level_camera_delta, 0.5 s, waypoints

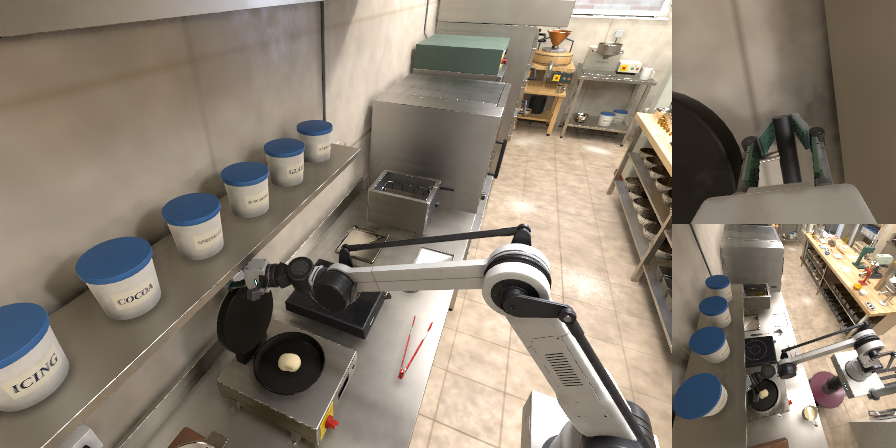R -334 678 740, -99 12 11, -11 -99 6, 20. Camera 1976, 0 56 83, 100 0 0

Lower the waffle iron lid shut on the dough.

R602500452493499484489
